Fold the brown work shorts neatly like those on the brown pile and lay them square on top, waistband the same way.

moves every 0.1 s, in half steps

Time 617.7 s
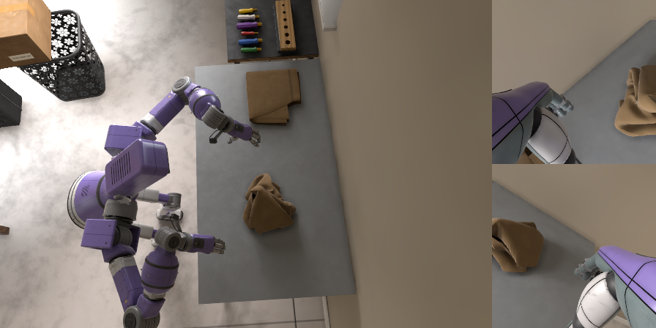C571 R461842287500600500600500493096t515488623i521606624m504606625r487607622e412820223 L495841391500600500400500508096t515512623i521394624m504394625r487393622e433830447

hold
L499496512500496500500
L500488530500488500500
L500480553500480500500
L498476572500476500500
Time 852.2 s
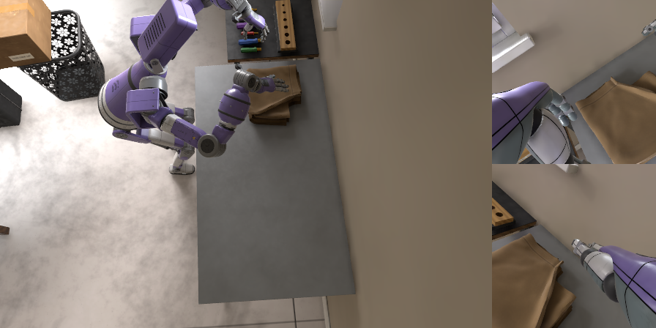C571 R517844453492600506593505536029t555604574i527643597m504654602r482645597e464829383 L506835519486599490401486499062t515492624i521415625m504415625r487414622e449825573

R526544535501472488500e509534512
R527544531501472488500e507530510
R528544526501472486500t501500500e502528504
R529548522501472486500
R528550519501472488500t499500500
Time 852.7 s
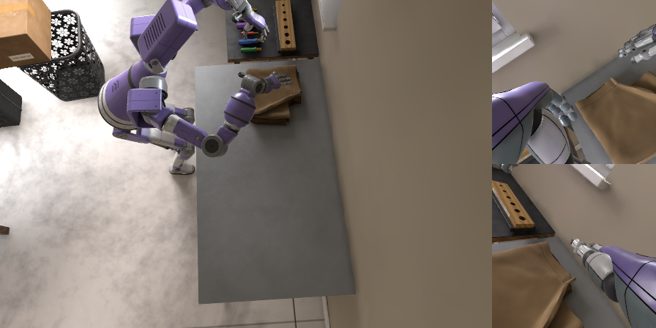C571 R524856461502600506580495559030t557603574i527643597m504654602r482645597e466837385 L506835519486599490401486499062t515492624i521415625m504415625r487414622e449825573

R529548515503472490500t497501500
R530550510505472491500t496501500
R531552506506472492500t499501500
R534556506506472495500
R535558504506470495500
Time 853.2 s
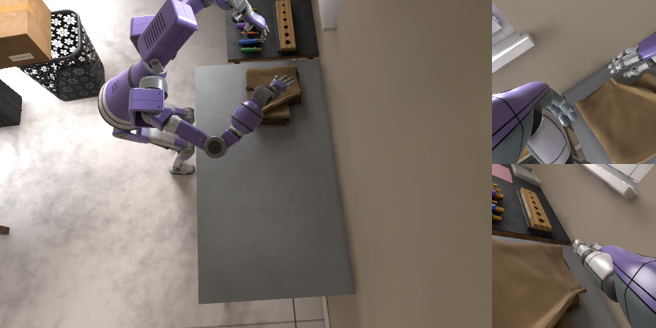C571 R533870464507599511561487578029t555604574i527643597m504654602r482645597e466846388 L506835519486599490401486499062t515492624i521415625m504415625r487414622e449825573

R536556502506470495500
R539560502508472496500
R540560501508472496500
R538558499506472495500
R534552498504474495500
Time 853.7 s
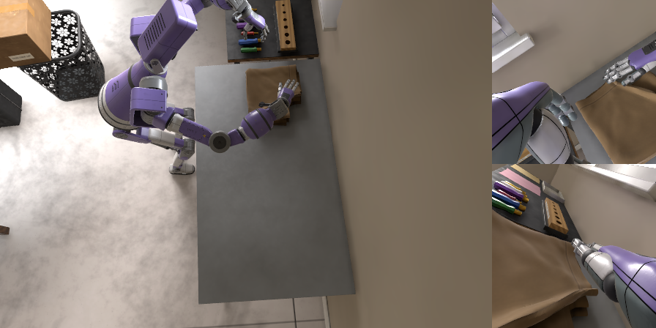C571 R543886465506598520537479590029t555604574i527643597m504654602r482645597e469854399 L506835519486599490401486499062t515492624i521415625m504415625r487414622e449825573

R527542498504482495500
R521530499502486497500
R511518499501492498500
hold
hold
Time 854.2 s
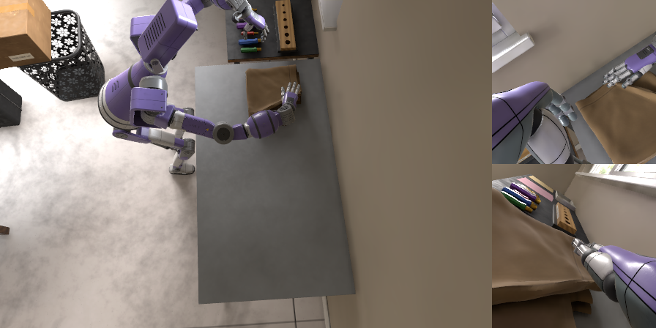C571 R548893465506597523526476593029t555604574i527643597m504654602r482645597e472855408 L506835519486599490401486499062t515492624i521415625m504415625r487414622e449825573

hold
R504512495500500500500
R505524491501498498500
R505530491504496498500
R505530491
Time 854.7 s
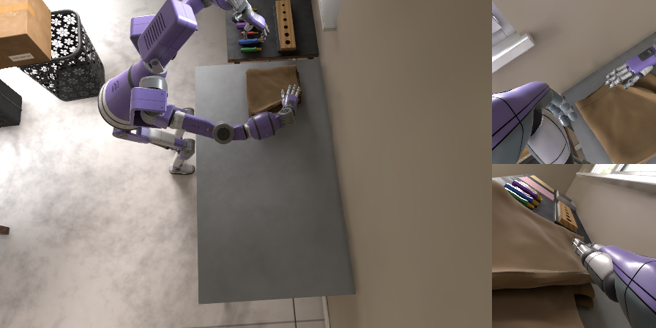C571 R548897463507597524525475593029t555604574i527643597m504654602r482645597e472856410 L506835519486599490401486499062t515492624i521415625m504415625r487414622e449825573

R505530491503498500500
R505528491501498498500
R504518495501498498500
hold
hold
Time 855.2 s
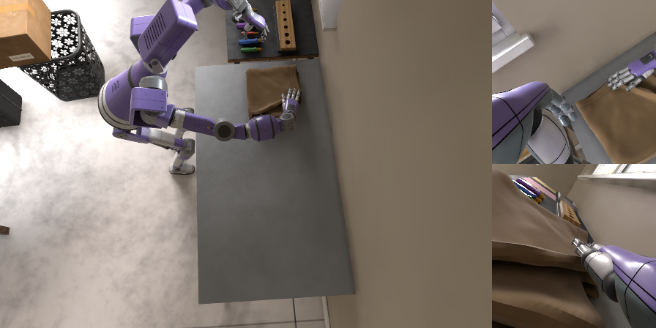C571 R549902462507596526523473593029t555604574i527643597m504654602r482645597e472856413 L506835519486599490401486499062t515492624i521415625m504415625r487414622e449825573

hold
R499502494
R501504488
R501506483
R499506482
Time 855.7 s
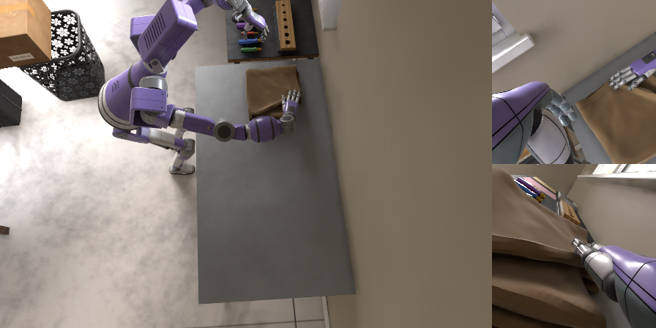C571 R549903459507596526523473593029t555604574i527643597m504654602r482645597e472856413 L506835519486599490401486499062t515492624i521415625m504415625r487414622e449825573

R500506477
R500504474
R501502473502500501500
R501504473
R500502474
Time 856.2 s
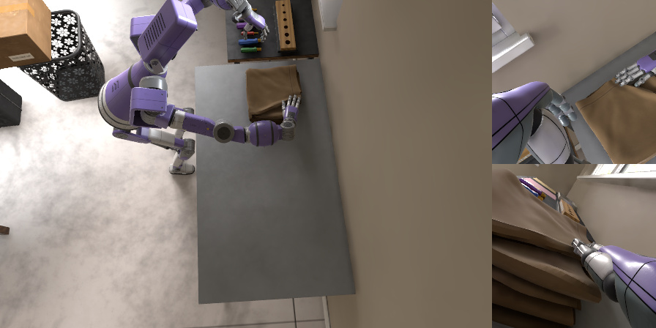C571 R549904453507596527523472593029t555604574i527643597m504654602r482645597e472856411 L506835519486599490401486499062t515492624i521415625m504415625r487414622e449825573

R498502473
R496498472
R495492474500502500500
R491490478
R488486486500504500500e485510453
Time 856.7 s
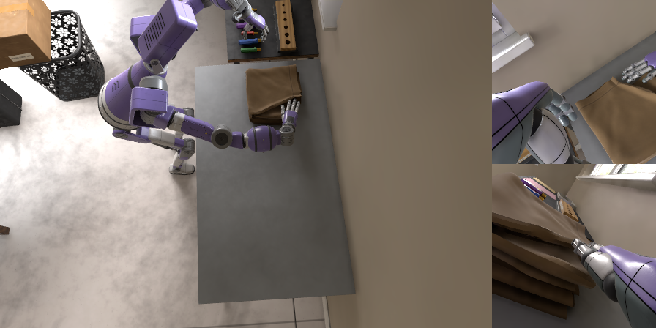C571 R548902446507596527524472593029t555604574i527643597m504654602r482645597e470857405 L506835519486599490401486499062t515492624i521415625m504415625r487414622e449825573

R488484496
R487484500499504502500
R489482501497504500500
R486482502
R484482501500504500500
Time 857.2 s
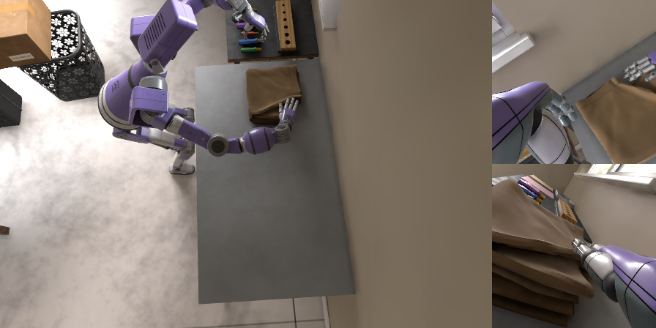C571 R545898446508597525528474593029t555604574i527643597m504654602r482645597e466858396 L506835519486599490401486499062t515492624i521415625m504415625r487414622e449825573

R485482503
R484480505499504502500
R482480507
R480480507499502502500
R480478507500504500500
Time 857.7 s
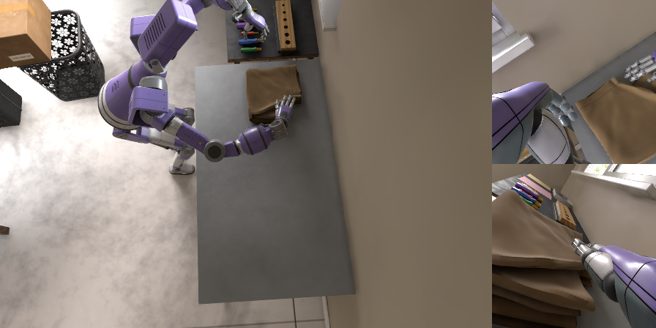C571 R540892447508597524531475592029t555604574i527643597m504654602r482645597e463859389 L506835519486599490401486499062t515492624i521415625m504415625r487414622e449825573

R481478508500504500500
R484480508
R485484506499502502500
R488488506
hold
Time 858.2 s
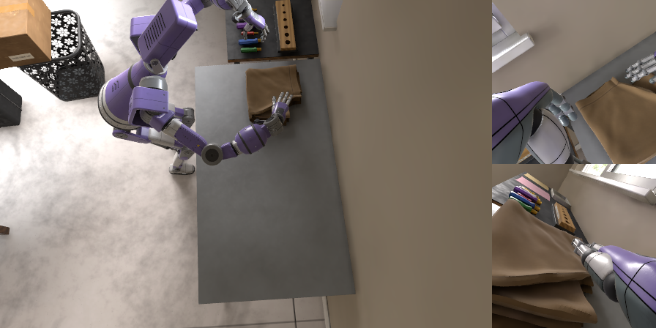C571 R536888449508597523533476591029t555604574i527643597m504654602r482645597e461858385 L506835519486599490401486499062t515492624i521415625m504415625r487414622e449825573

R499498502
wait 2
R496486499499506502500
R490470497496512502500
R482454497495518504500
R477446497492524507500e490464470
